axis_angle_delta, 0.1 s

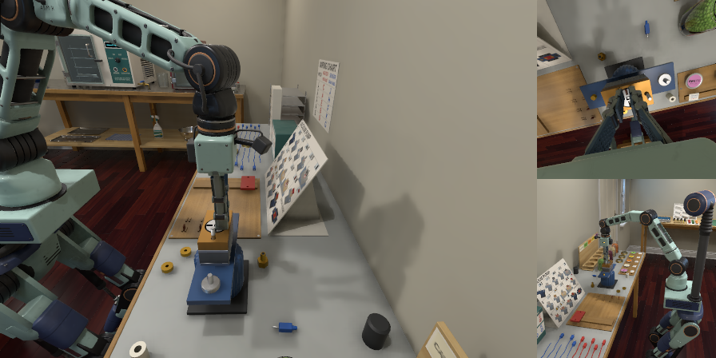R 565 -184 203, 0 0 -100, 0 -100 0, 13. Base. Camera 631 -600 514, 6 88 -47, 100 -5 3

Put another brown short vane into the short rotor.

position: 0.1 0.0 0.2
base: 0.0 0.0 0.0
